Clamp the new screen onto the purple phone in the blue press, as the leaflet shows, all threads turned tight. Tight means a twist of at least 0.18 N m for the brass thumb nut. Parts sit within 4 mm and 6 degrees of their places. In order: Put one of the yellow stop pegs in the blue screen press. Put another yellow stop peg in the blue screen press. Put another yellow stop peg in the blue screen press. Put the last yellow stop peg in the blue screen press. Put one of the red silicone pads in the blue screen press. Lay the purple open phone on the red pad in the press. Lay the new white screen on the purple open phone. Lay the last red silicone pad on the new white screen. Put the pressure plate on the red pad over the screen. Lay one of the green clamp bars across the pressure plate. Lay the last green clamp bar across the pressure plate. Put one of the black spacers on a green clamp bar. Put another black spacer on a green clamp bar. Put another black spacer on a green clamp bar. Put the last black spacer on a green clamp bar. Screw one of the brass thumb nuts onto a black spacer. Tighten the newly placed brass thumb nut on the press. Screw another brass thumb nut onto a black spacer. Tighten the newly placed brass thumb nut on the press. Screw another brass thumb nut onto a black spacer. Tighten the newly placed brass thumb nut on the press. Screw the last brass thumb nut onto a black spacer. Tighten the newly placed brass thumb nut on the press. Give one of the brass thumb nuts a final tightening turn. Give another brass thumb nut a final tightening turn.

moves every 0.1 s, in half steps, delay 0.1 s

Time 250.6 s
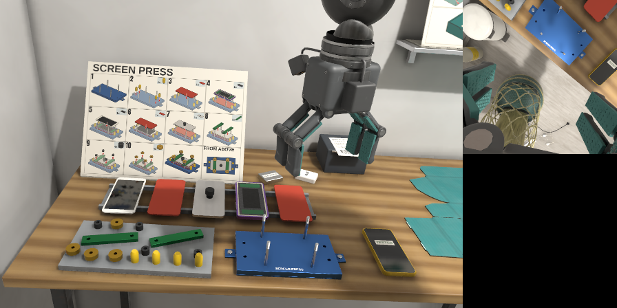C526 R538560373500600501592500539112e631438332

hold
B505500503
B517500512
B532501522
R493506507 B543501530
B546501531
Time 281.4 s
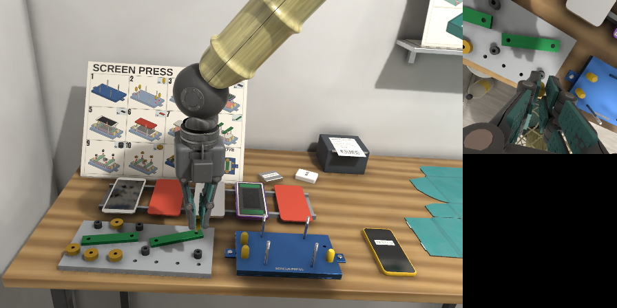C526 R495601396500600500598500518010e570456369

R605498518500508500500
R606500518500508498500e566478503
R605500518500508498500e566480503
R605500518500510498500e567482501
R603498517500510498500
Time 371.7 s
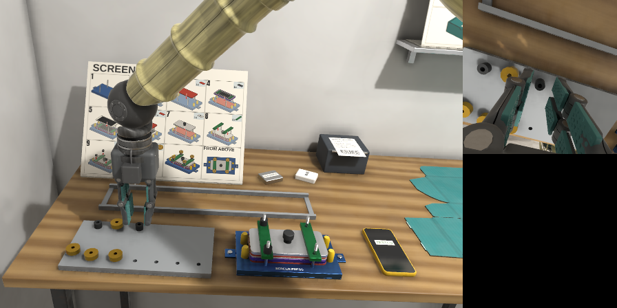C526 R461616414500600500600500501029e543481373

R500522500
R500514500
hold
hold
R500500500500502500478
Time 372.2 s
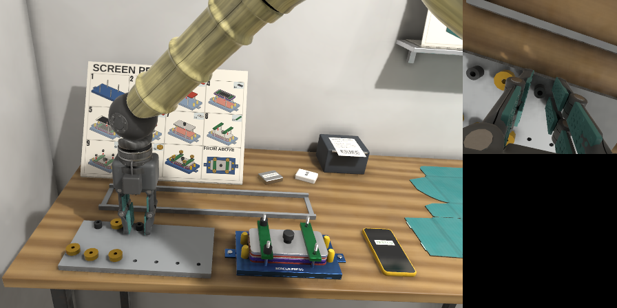C526 R461621414500600500600500501029e541484374

hold
hold
hold
hold
hold
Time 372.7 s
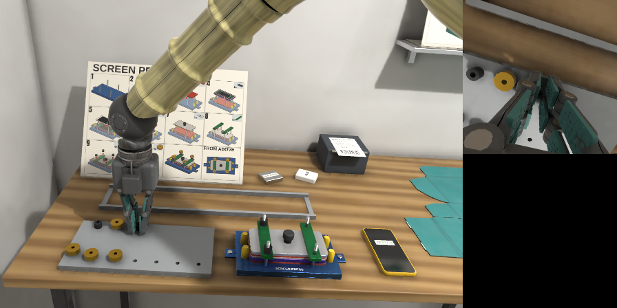C526 R461621414500600500600500501010e541484374

R502484498500500500492
R507464497
R521436493
R542422489e549434488
R570434481e563428488
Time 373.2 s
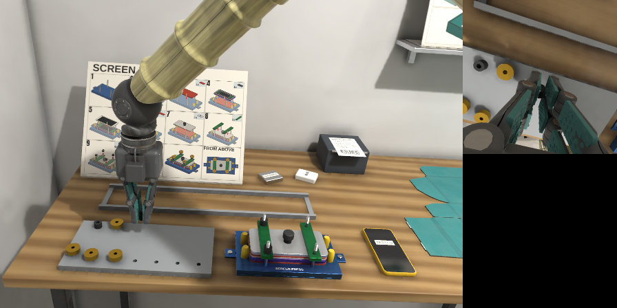C526 R464611413499600500600501501010e544478372

R593458475e567432489
R606480473e566440491
R608494472e564448493
R610500472e560454492
R610500472e561456490
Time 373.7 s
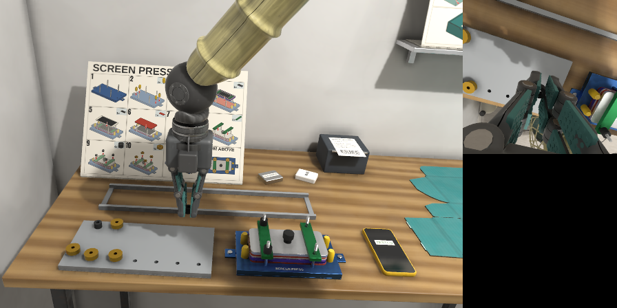C526 R490604406499600500600501501010e562460369

R611498470e561460490
R611500470e559462488
R608500472e557464485
R608500472e559466486
R608498472e557468485
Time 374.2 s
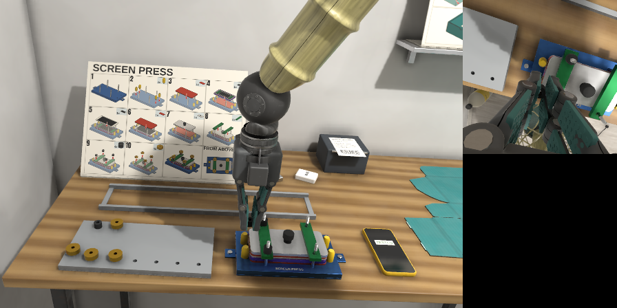C526 R519604398499600500600501501010e578449365

R606498471e555472485
R591500477500500498500e549478486
R576500480e538482488
R557502485e526488492
R538502490e515494494
